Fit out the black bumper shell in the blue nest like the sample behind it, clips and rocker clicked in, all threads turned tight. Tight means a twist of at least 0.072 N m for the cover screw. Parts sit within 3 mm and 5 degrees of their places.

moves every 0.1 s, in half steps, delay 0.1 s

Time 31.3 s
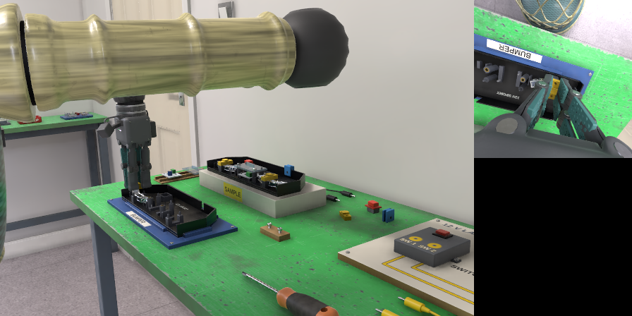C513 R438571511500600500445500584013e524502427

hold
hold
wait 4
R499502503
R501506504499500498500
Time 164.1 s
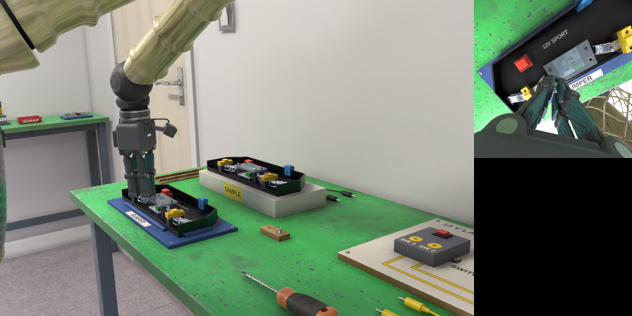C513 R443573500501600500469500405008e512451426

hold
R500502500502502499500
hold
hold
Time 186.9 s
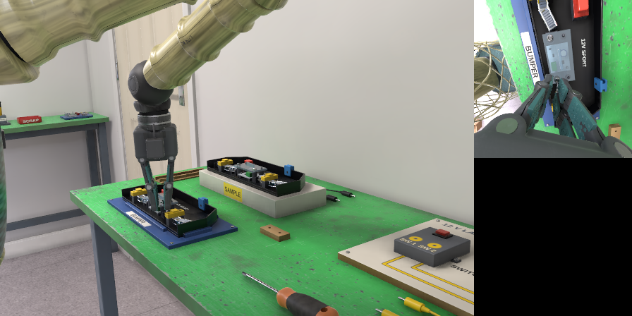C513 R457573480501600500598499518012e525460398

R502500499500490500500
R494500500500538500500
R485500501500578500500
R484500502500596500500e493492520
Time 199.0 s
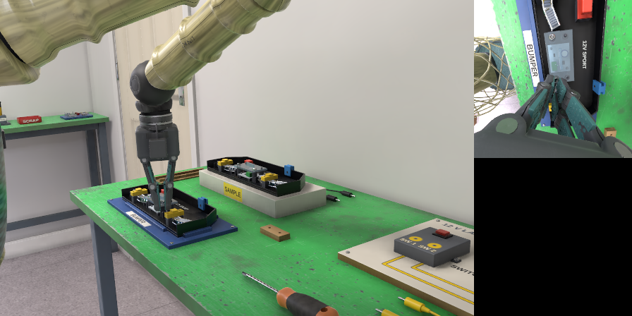C513 R457573480500600500599500515007e525461397

R484498502500592500500e494492517
R483498506500598500500e495494519
R486500508500596500500e495494519
R488500509500590500500
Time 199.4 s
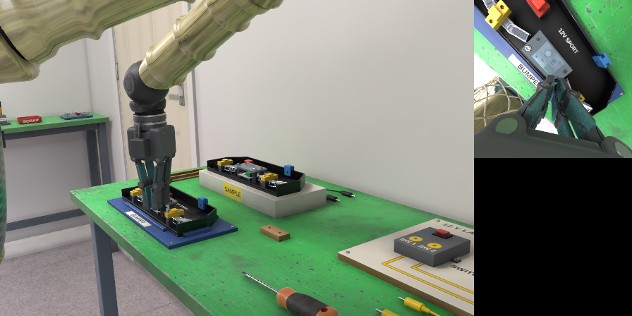C513 R453573481500600500587500451007e524459401

R491498510500580500510
R494498507500552500506
R499500503500516500500
R503502497500464500500
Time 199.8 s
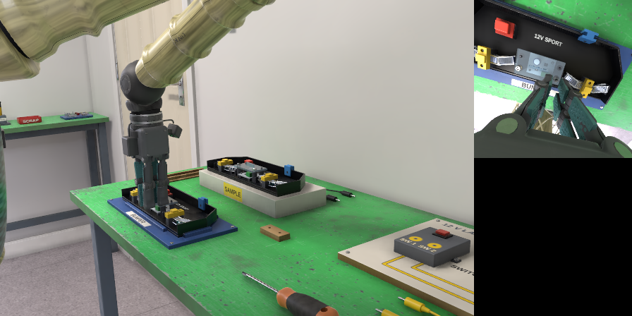C513 R452572483500600500555499416013e522457404

R509500490500422500500e509512479
R513500489500404500500
R513500490500400500500
R513500495500404500500
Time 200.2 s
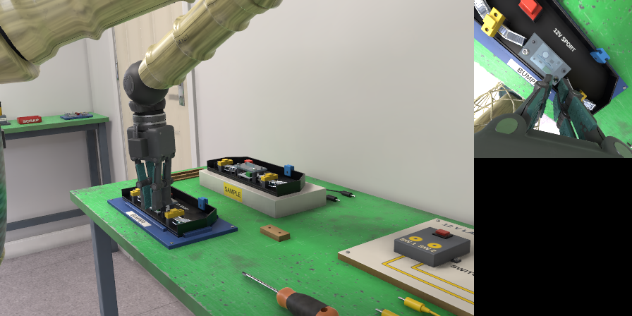C513 R454573481500600500591500458013e524459401

R513500499500412500500e508512482
R513500499500428500486
R508500499500458500500
R501500502500498500500
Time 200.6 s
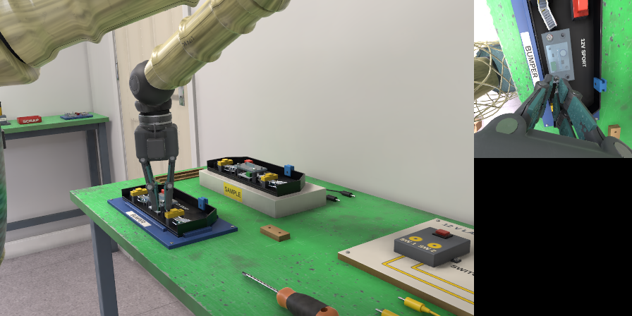C513 R457573480500600500599500515008e525461398

R490500502500546500500
R485500501500582500500
R482500505500596500500e495492519
R484500508500598500500e496498519
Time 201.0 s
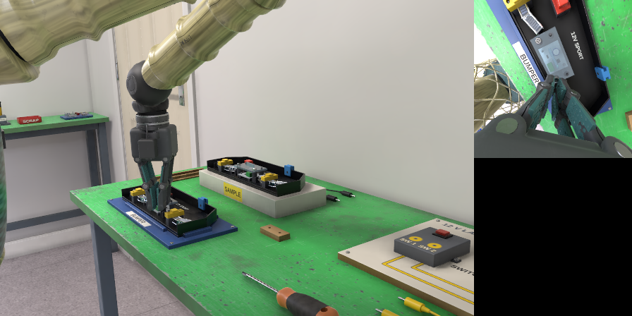C513 R455573480500600500597500476007e524460399

R487500510500594500500
R489500511501588502500
R493500509501568502510
R498500505500534500505
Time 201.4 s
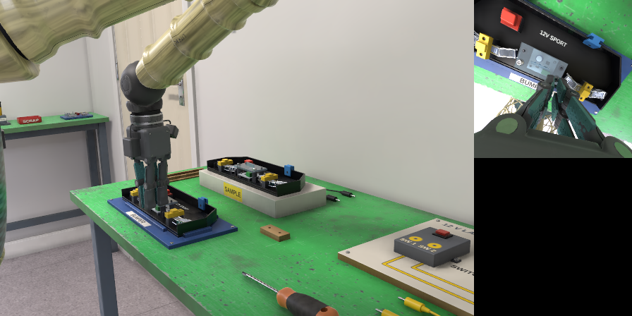C513 R452573482500600500561500421007e523458403

R502500499500490500500
R506500493500442500500
R511500489500410500500e510512477
R513500490500400500500e510514477
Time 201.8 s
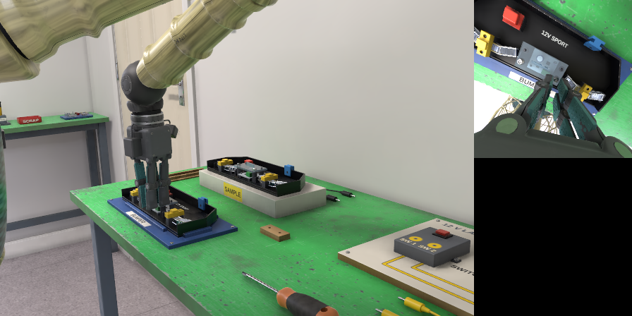C513 R453573482500600500576499435012e523458403

R514500492500402500500e507512480
R514500497500408500500e506508483
R513500499500416500487e504508488
R509500501500442500500e503504492
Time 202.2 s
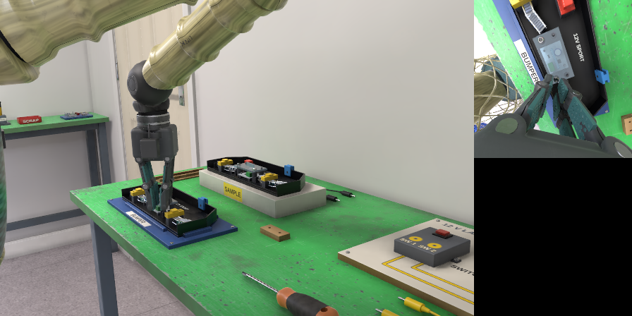C513 R456573480500600500600500499012e525460398

Re501502497
R496500501500524500500
R487500501500568500500
R484500502500592500500e494492517
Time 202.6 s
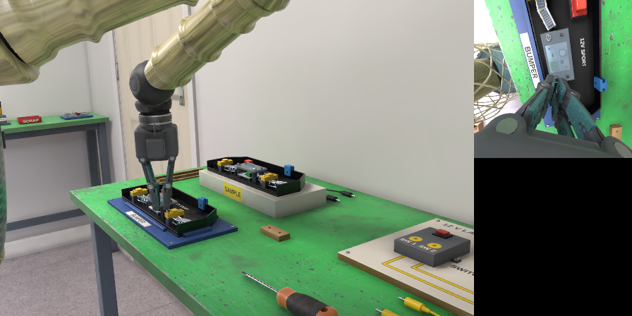C513 R456573480500600500600500503007e525461398

R485498506500598500500e494494517
R486498508500596500500e493494520
R487500510500590500500e495494519
R489500511500580500510
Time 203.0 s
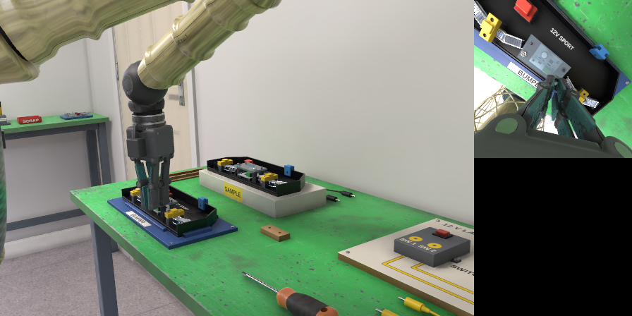C513 R453573481500600500577500437007e524459402

R494498507500552500505
R499498503500516500500
R505500496501464502500
R509502490500422500500
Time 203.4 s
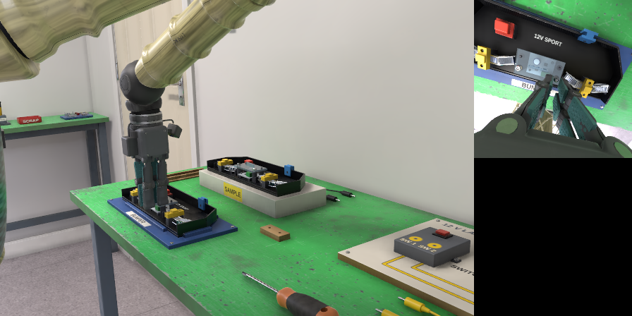C513 R452572483500600500558499418012e523458404

R513500489500404500500e508512477
R512500493500400500500e509512479
R513500495500404500500e506510483
R515500499499412498500e506508487
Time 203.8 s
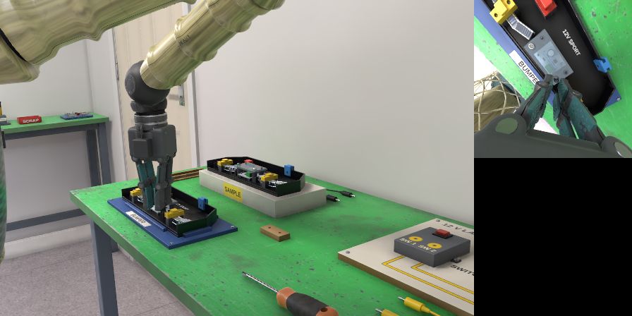C513 R455573481500600500597500475012e524460400

R513500499500428500487
R507500502500458500500
R500500500500498500500
R492500501500546500500
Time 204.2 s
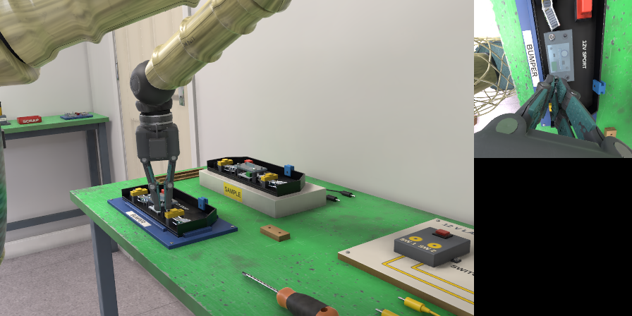C513 R457573480500600500599500517007e525461397

R485500501500582500500
R484500504500596500500e494492517
R483500506500598500500e495494519
R486500508500594500500e495494519
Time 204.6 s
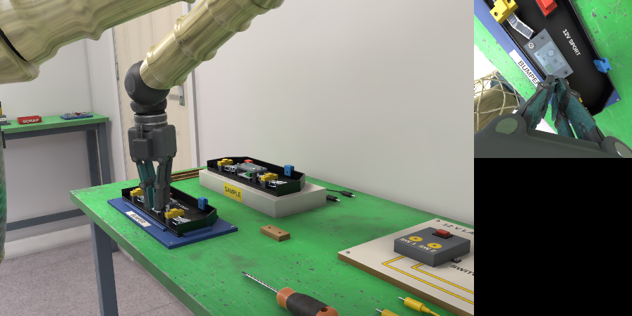C513 R454573481500600500591500459007e524460400

R489500511500588500500
R493500509500568500510
R496500506501534502506
R498500501
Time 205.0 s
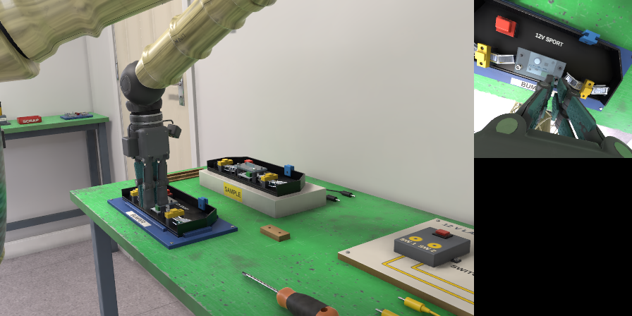C513 R452573483501600500555500417016e523458404

R499500498500500500500
hold
hold
hold
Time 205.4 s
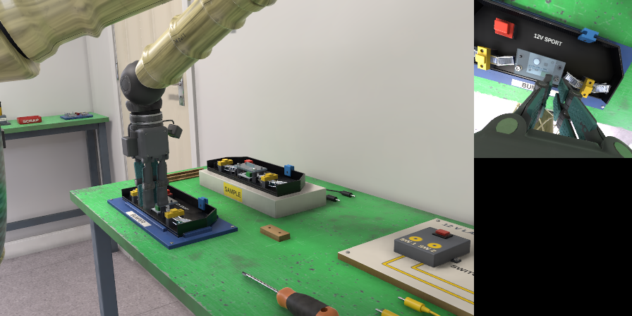C513 R452573483500600500555500416013e523458404

R505500496500458500500
R509500490500416500500
R513500489500400500500e508512477
R514500492500402500500e507514480
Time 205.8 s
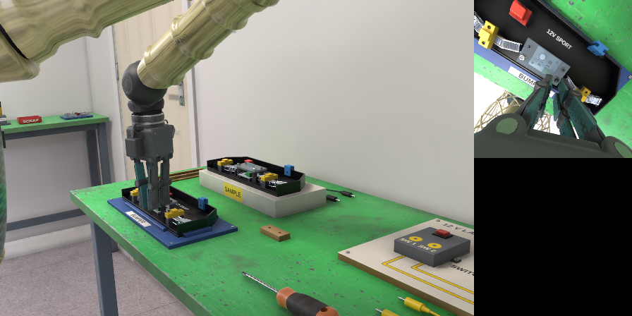C513 R453573481500600500583500444013e523458402

R516500496500406500500e507510480
R515500499499412498500e506510487
R511500500499430498486
R504500500500462500500
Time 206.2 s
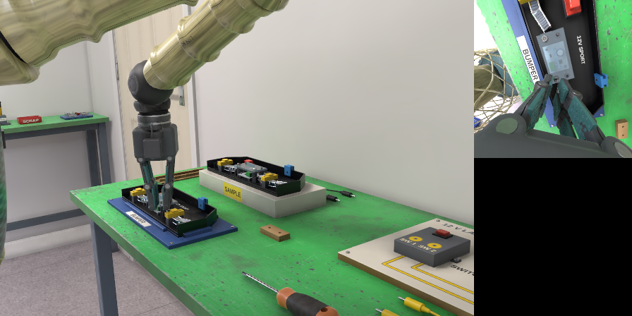C513 R456573480500600500600500507013e525461398

R498500501500502500500
R490500502500550500500
R485500501500584500500
R484500504500598500500e495494515
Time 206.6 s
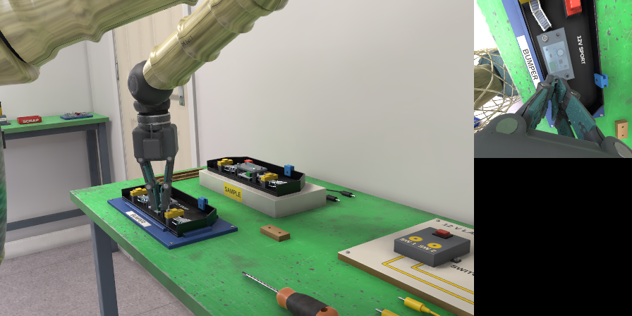C513 R456573480500600500600500493007e525460398

R483500506500600500500
R487500510501594502500
R489500511501586502500
R493500509500564500510
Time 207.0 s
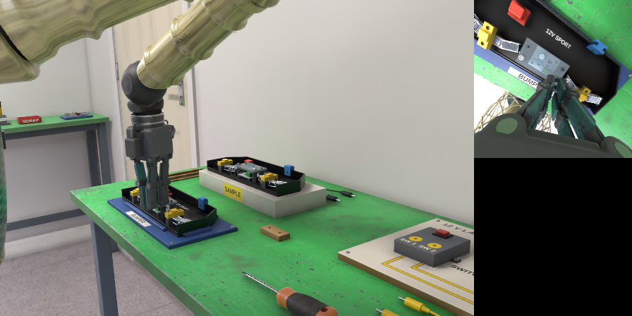C513 R452573482500600500571500429007e523459402

R497500503500530500506
R502500499500484500500e506508493
R508500493500438500500
R511500489500408500500
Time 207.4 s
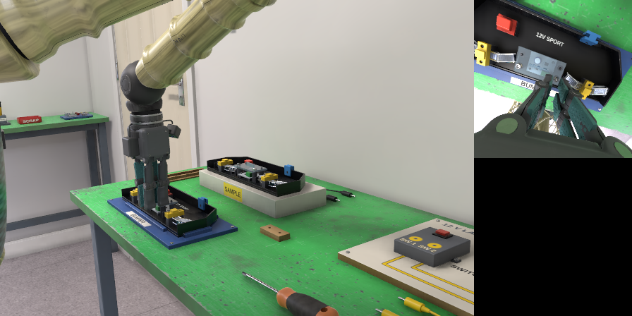C513 R452573482500600499565499424013e523458404

R513500490500400500500
R512500493500402500500e510512477
R514500497500408500500e508512482
R515500499500418500486e507512484
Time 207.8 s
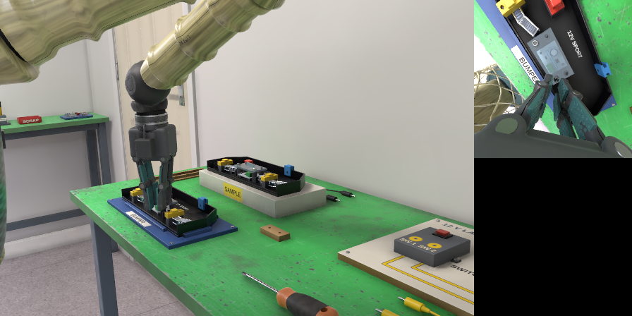C513 R455573480500600500599500485013e524460400

R509500501500446500500e503506492
R503500501500480500500
R494500502500528500500
R488500502500572500500
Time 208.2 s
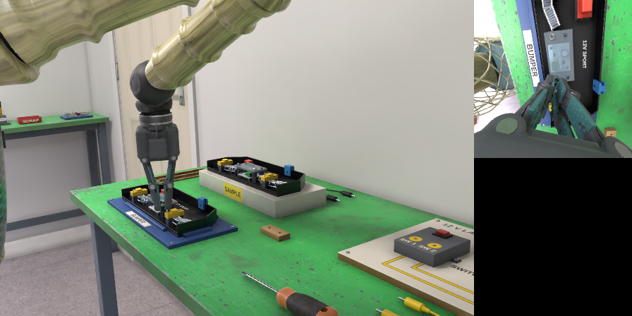C513 R457573480500600500599500515007e525461397

R484500504500594500500e494492517
R483500506500598500500e494494517
R486500508500598500500e494494517
R487500511500592500500e495492519
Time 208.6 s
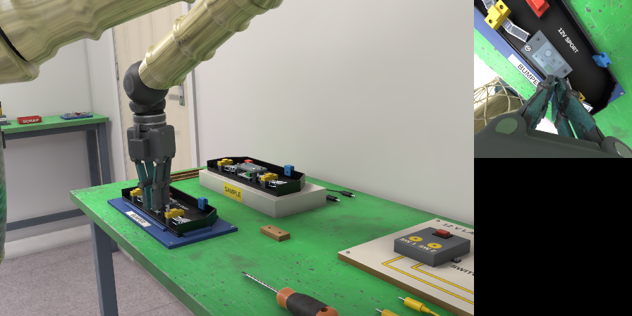C513 R453573481500600500587500450007e524459401

R491500510500580500510e496494517
R495500508501548502506e497496508
R499500503500510500500e500498500
R505500496500460500500
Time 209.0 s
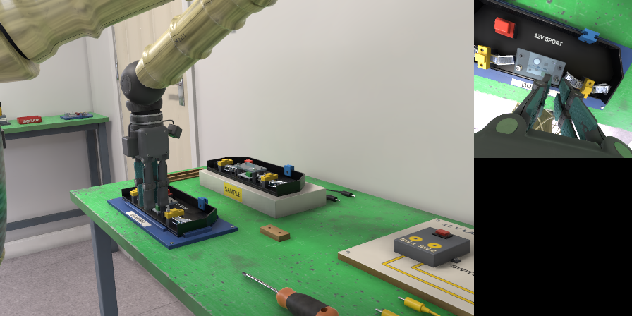C513 R452573483500600500555500417014e523458404

R509500490500420500500
R513500489500404500500
R514500492500402500500
R513500495500404500500e508512482
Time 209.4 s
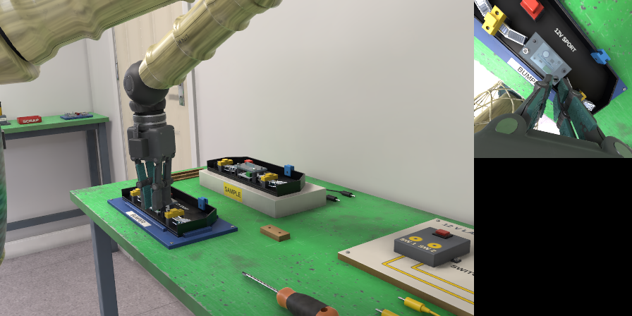C513 R454573481500600500591500460013e524459401

R514500497500412500500e507514484
R513500499500430500486e505508490
R505500502499462498500e502504499
R499500503499504498500
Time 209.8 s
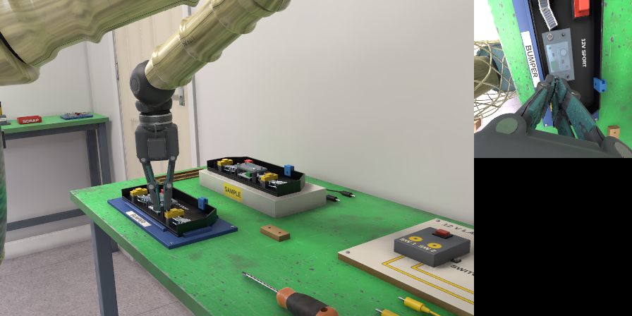C513 R457573480500600500599500516008e525461397

R490500502500552500500
R484500502500584500500
R483500506500596500500
R484500508501598502500e494496517
